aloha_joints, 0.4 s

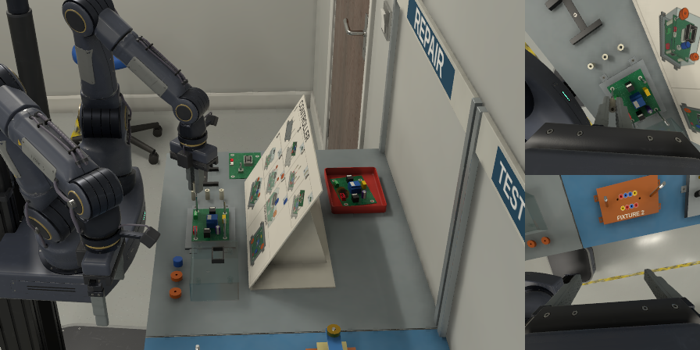R joints 30 -8 -13 96 -17 78 -41, 251 -497 1065, 0 0 -100, 0 -100 0, 110. L joints -83 36 -58 119 16 52 78, 320 37 941, 0 0 -100, 87 -49 0, 10. Torso joints 481. Base. Camera 596 -1493 2002, -6 83 -55, 100 7 0
[-1.447, 0.622, -1.011, 2.070, 0.272, 0.902, 1.361, 0.09, 0.522, -0.136, -0.224, 1.678, -0.290, 1.359, -0.720, 1.00, 0.481, 0.000, 0.000, 0.000]

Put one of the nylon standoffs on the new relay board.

[-1.432, 0.634, -0.996, 2.080, 0.283, 0.879, 1.352, 0.00, 0.522, -0.136, -0.224, 1.678, -0.290, 1.359, -0.720, 1.00, 0.481, 0.000, 0.000, 0.000]
